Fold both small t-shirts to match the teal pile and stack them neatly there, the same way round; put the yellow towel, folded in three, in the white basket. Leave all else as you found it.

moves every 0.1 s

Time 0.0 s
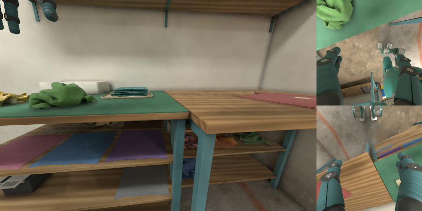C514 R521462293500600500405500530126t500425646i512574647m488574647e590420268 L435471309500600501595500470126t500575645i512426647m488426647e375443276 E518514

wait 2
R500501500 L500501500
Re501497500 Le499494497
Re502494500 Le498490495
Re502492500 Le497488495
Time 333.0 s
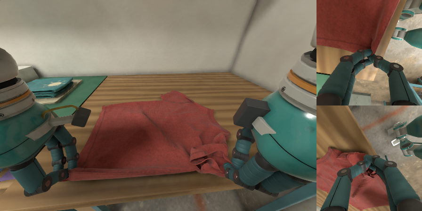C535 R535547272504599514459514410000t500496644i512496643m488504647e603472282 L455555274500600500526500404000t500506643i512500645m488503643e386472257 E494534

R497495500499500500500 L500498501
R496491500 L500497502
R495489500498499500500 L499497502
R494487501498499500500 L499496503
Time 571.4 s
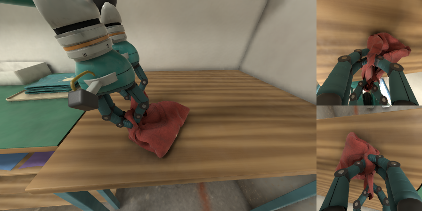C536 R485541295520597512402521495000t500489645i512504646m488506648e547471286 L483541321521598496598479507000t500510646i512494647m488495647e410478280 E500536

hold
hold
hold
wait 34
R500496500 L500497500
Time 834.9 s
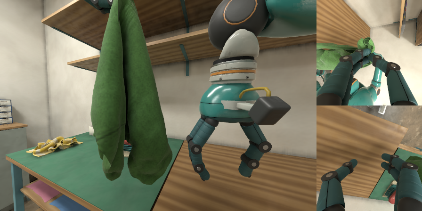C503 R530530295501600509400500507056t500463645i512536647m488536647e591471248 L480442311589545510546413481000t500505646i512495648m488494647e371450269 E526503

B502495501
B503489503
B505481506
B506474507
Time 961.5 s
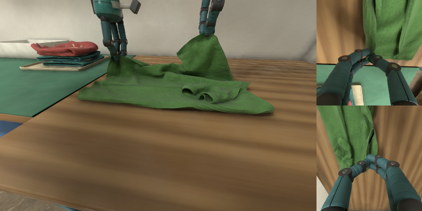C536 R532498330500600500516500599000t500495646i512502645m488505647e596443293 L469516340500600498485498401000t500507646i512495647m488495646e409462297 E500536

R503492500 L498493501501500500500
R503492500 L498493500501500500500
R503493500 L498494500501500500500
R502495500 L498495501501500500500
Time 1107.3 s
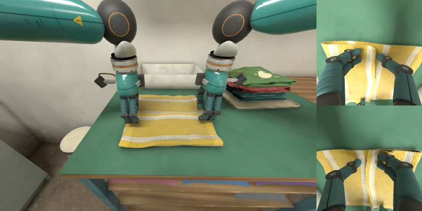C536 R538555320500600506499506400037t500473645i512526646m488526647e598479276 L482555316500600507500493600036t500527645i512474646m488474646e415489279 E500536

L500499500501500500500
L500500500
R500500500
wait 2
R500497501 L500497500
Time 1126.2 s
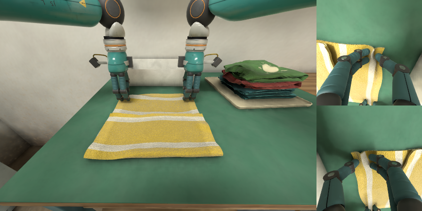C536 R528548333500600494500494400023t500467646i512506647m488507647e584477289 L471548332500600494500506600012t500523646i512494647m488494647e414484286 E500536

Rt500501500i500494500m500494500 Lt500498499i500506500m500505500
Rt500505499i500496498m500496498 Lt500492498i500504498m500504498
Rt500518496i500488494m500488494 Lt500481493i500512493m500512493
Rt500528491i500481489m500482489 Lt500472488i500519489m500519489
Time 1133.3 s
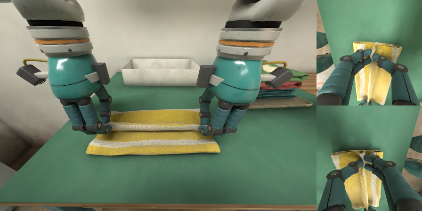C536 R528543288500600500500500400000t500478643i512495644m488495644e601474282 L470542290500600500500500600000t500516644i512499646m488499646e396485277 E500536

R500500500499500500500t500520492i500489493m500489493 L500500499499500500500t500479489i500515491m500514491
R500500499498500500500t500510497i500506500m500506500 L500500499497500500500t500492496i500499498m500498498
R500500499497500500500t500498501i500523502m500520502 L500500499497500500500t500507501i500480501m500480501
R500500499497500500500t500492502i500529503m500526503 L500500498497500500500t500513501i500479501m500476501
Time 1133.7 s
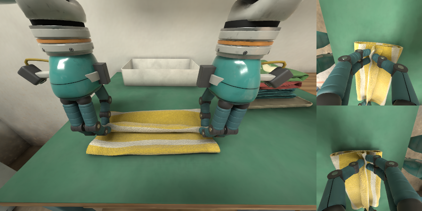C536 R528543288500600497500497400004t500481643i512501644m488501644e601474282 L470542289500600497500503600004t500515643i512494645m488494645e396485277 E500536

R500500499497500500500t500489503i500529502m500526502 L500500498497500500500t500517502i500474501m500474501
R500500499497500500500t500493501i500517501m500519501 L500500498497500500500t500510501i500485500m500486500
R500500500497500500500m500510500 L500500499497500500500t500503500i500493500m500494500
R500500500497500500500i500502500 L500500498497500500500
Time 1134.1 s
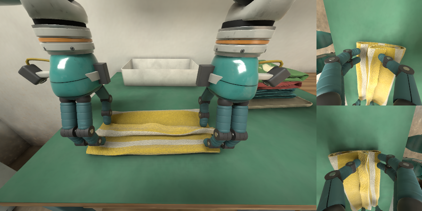C536 R528543287500600493500493400039t500471645i512528646m488527646e601474282 L470542288500600493500507600041t500530645i512472646m488472646e397485277 E500536

R500501499497500500500 L500500498497500500500t500499500
R500501499497500500500 L500500498497500500500
R500500499497500500500 L500500499497500500500
R500500500497500500500 L500500499497500500500
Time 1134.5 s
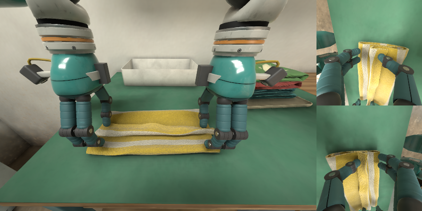C536 R528543287500599489500489401040t500471645i512528646m488528646e601475282 L470542287500599488500512599040t500529645i512472646m488471646e397485277 E500536

R500500500497500500500 L500500498497500500500
R500500499497500500500 L500500498497500500500
R500500499498500500500
hold
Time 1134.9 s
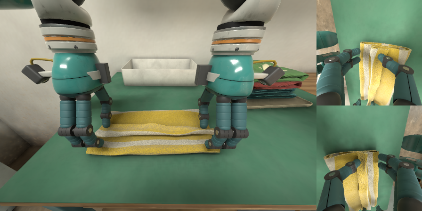C536 R528543287500599485500485401040t500471645i512528646m488528646e601475282 L470542287500599485500515599040t500529645i512472646m488471646e397485277 E500536

hold
R499501501 L501501502
L501501503
R499502501 L501501504
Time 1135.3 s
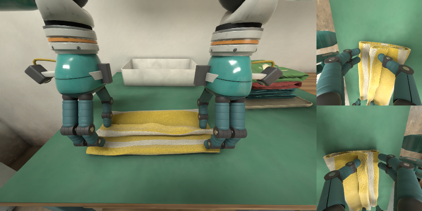C536 R527543287500599484500484401040t500471645i512528646m488528646e600475282 L471543287500599485500515599040t500529645i512472646m488471646e398485278 E500536

R498503500 L502502504
R499505499 L501504502
R500506498 L500506500
R500504496 L500505498
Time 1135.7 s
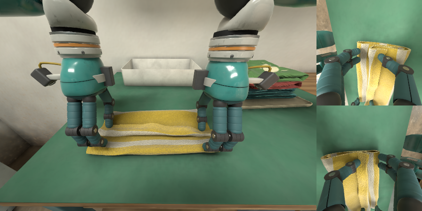C536 R527545286500599485500485401040t500471645i512528646m488528646e600476282 L471544288500599485500515599040t500529645i512472646m488471646e398486278 E500536

R500502495 L500502496
R500501494 L500500493
R500500494t500501501 L500500492
R500500493 L500500491
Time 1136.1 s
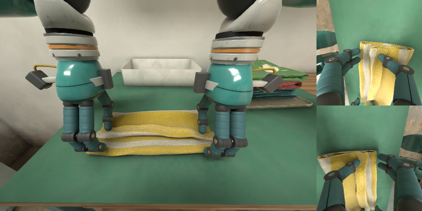C536 R527545284500599485500485401042t500470646i512528646m488528646e600477282 L471544286500599485500515599041t500530645i512472646m488471646e398487277 E500536

R500500493 L500500491
R500500492t500502500 L500500491
R500500493t500503500 L500500491
R500500493 L500500491
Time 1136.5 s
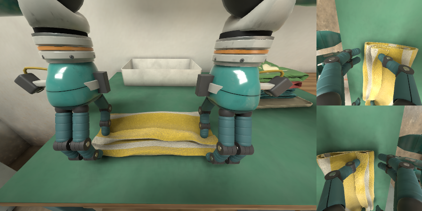C536 R527545281500599485500485401041t500470646i512528646m488528646e600477282 L471544282500599485500515599041t500530645i512472646m488471646e397487277 E500536

R500500493 L500500491
R501499493t500503499 L500500492
R501499493 L500499492
R500499492e500497500 L500499492
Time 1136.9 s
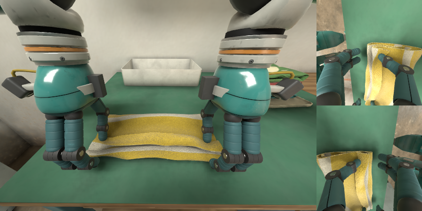C536 R527544278500599485500485401039t500472646i512528646m488528646e601477281 L471544278500599485500515599041t500530645i512472646m488471646e397488276 E500536

R500499493 L500499493
R499499494 L500499494
R500500494 L500499494t500498500
R500500496 L500499496
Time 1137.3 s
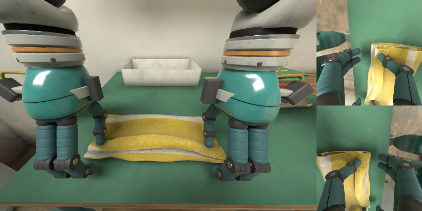C536 R527544275500599485500485401039t500472645i512528646m488528646e601477281 L471544276500599485500515599040t500529645i512472646m488471646e396488276 E500536

R500499497 L500499497
Rt500500499 L500500498
hold
Rt500499500 Lt500500501
hold
Lt500501500
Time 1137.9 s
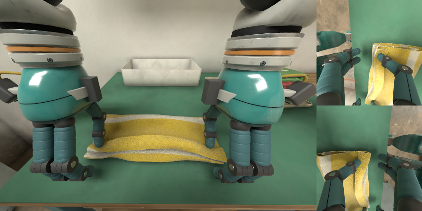C536 R527544275500599485500485401040t500471645i512528646m488528646e601477281 L471544275500599485500515599040t500528646i512472646m488471646e396488276 E500536

hold
Rt500503500i500496500m500497500 Lt500494499i500504500m500504500
R500498500t500511500i500488500m500489500 L500498500t500487500i500511500m500512500
R500496500t500511500 L500496500i500511500
R500494501t500511500i500489500m500489500 L500493501t500495500i500511500m500511500
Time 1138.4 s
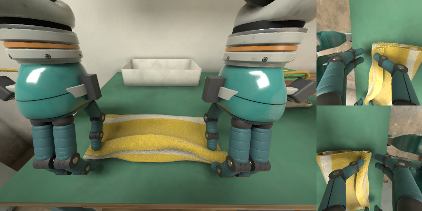C536 R527543275500599485500485401021t500481645i512518647m488519646e601476281 L471543275500599485500515599019t500517646i512481646m488481647e396487276 E500536

R500493501t500506499i500495499m500496499 L500492501t500496500i500505500m500505500
R500493502t500502500i500497500m500498500 L500493502t500498499i500500499m500501500
R499496503499500500500t500505499i500496499m500496499 L501496504499500500500t500493498i500502499m500502499
R497498505t500512495i500490497m500490497 L503499506t500499500i500502500m500502500
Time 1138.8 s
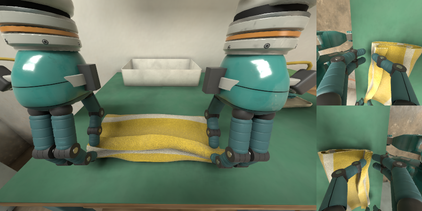C536 R527541276500599484500484401011t500486645i512513646m488515646e601475282 L471540276500599484500516599012t500513645i512484646m488485646e397486277 E500536

R495499506499500500500t500501500i500499500m500499500 L505500507499500500500t500497499i500503500m500503499
R494499508499500500500t500496502i500502501m500501501 L507500508499500500500t500494498i500505499m500505499
R492500509499500500500t500493503m500504502 L508500510499500500500t500502501i500500501m500500501
R492500510499500500500 L509500511499500500500i500499501m500499501
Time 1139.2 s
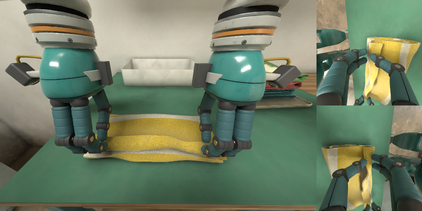C536 R524540279500598482500482402011t500485645i512513646m488514646e598475283 L474540280500598482500518598007t500511644i512487646m488488646e400486278 E500536

R492500509499500500500 L508500511499500500500
R493500509499500500500 L507500511499500500500
R494500510499500500500 L506500511499500500500t500501500
R496500510499500500500 L504500510
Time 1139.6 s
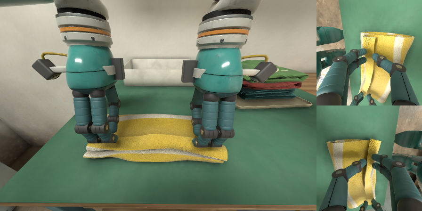C536 R521540283500598481500481402012t500485645i512513646m488514646e595475285 L477540285500598481500519598012t500515646i512486647m488486647e403486281 E500536

R497501508 L503501509499500500500
R499503506 L501504507
R500505505 L500506506
R500506504 L500506504
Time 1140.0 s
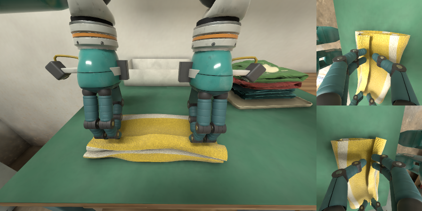C536 R521542286500598480500480402012t500485645i512513646m488514646e594476285 L478542288500598480500520598012t500515646i512486647m488486647e405487281 E500536

R500505503 L500504503
L500502501
hold
hold
R500501500 L500501500
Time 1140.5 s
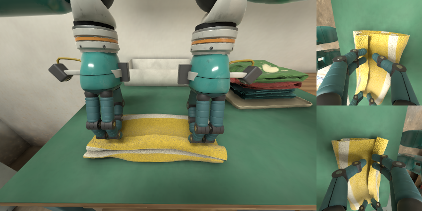C536 R521543287500598480500480402012t500485645i512513646m488514646e594477285 L478543288500598480500520598012t500515646i512486647m488486647e405487281 E500536

R500502500 L500502500
R500503499499500500500 L500503500
R500504499 L500503500
R500504500 L500504500499500500500
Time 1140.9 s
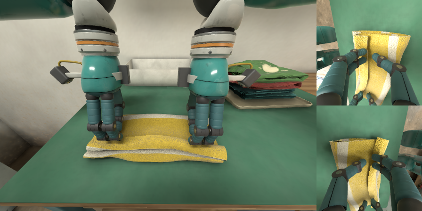C536 R521544286500598479500479402012t500485645i512513646m488514646e593477285 L478544288500598480500520598012t500515646i512486647m488486647e405488281 E500536

R500505500 L500505499
R500505500499500500500 L500505499
R500504500 L500504500
R500503499 L500503500499500500500
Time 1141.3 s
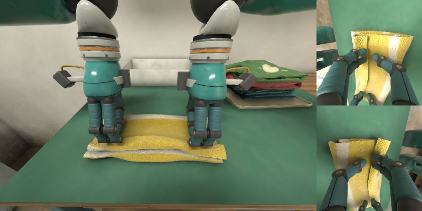C536 R521546287500598479500479402012t500485645i512513646m488514646e593478285 L478546288500598479500521598012t500515646i512486647m488486647e405489281 E500536

hold
Ri500501500 L500502500
R500501500
hold
Lm500499500
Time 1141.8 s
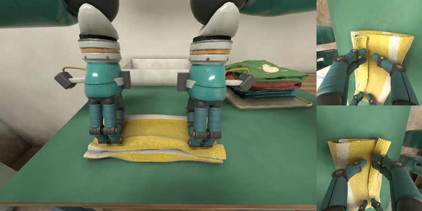C536 R521546287500598479500479402012t500485645i512514646m488514646e593479285 L478546288500598478500522598012t500515645i512486647m488486647e405489281 E500536

Rt500495501i500506501m500506501 Lt500504500i500496500m500495500
R500501499502500500500t500484501i500516501m500516501 L500500499502500500500t500514500i500485500m500485500
R500501498504500500500t500473500i500528500m500528500 L500500499504500500500t500526499i500474499m500474499
R500501499504500500500t500464498i500535497m500535498 L500500499505500500500t500535498i500465498m500465498
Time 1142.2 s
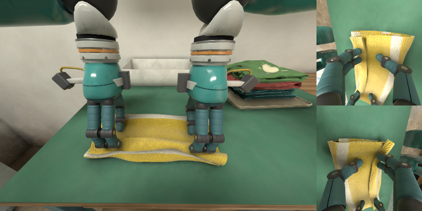C536 R520546286500598482500482402042t500472645i512530647m488531647e594479285 L478546288500598482500518598043t500529645i512470647m488470646e405489281 E500536

R500501500504500500500t500465497i500532496m500531496 L500501499504500500500t500533497i500471497m500475498
R500501501503500500500t500472497i500523496m500511499 L500501501503500500500t500525497i500490500m500492500
R501501502503500500500t500479498i500501501m500497501 L500501501502500500500t500517498i500503501m500503501
R501501502502500500500t500505502i500491503m500491502 L499500501502499500500t500510500
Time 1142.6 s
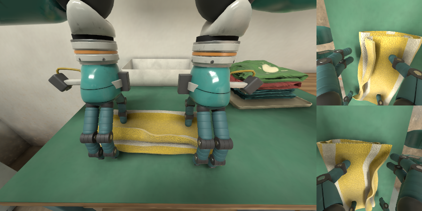C536 R520546286500599487501487401088t500445643i512553644m488548646e594478285 L478546287500599486500514599084t500556642i512454646m488456646e404489280 E500536

R500501501502500500500t500523501i500480502m500486501 L499500500502499500500t500503501i500506501
R500501500502500500500t500536497i500476499m500481498 L500501500502500500500t500498501
R500501498501500500500t500536494i500477498m500479498 L500501500t500495502
R501501499501500500500t500527494i500481497m500482497 L500500499501500500500t500493502
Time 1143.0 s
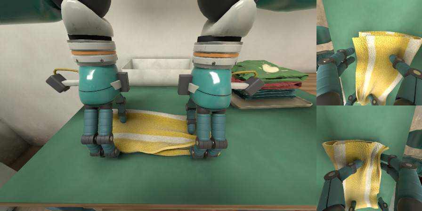C536 R520546286500599489501489401030t500480641i512528645m488527645e594478285 L478546287500599489500511599081t500556644i512458647m488458646e404489280 E500536

Rt500513498i500487499m500488499 L500500499501500500500t500491502
R500500499501500500500t500503502i500494500m500495500 L500501499501500500500t500488502i500506500m500506500
Rt500498503i500498501 L500501499501500500500t500480500i500513499m500513499
R500500499501500500500t500497503i500500501m500500501 Lt500474497i500518497m500519497
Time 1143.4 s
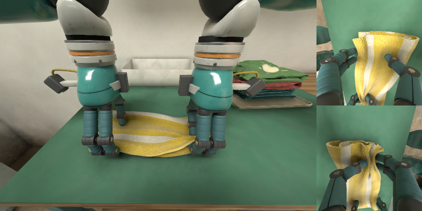C536 R520546285500600491501491400018t500486642i512521645m488520645e594478284 L478546287500600491500509600059t500542646i512466646m488465646e404489280 E500536

Ri500500501m500501501 L500500498t500480497m500515498
R500500500501501500500t500497502i500501501m500501501 L500500499501500500500t500487498i500511499m500511499
Rt500497502m500501501 Lt500495500
R500501500501500500500m500501501 L500500500t500499501i500504501m500504501
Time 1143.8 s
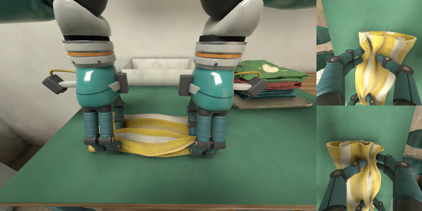C536 R520546285500600492500492400021t500483644i512522646m488522646e594478285 L478546287500600492500508600030t500525643i512479645m488478645e403489280 E500536

hold
Rt500498501 Lt500501501i500501501m500501501
Lt500501501
Ri500501501
Lt500501501
hold
